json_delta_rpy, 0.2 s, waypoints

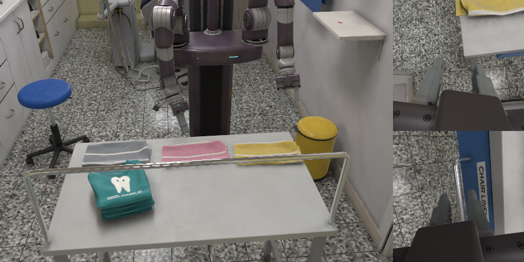R 404 -174 784, 54 27 -79, 82 4 57, 26. L 440 263 899, 63 2 -78, -26 -94 -23, 44. Base. Camera 1737 -233 1696, -82 7 -57, 9 100 -1

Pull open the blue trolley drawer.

{"right": {"position": {"x": 4.9, "y": -8.8, "z": -8.0}, "rotation": {"roll": -1.0, "pitch": -0.4, "yaw": -2.0}}, "left": {"position": {"x": 9.9, "y": -4.3, "z": -2.2}, "rotation": {"roll": -0.9, "pitch": 0.8, "yaw": 8.7}}}
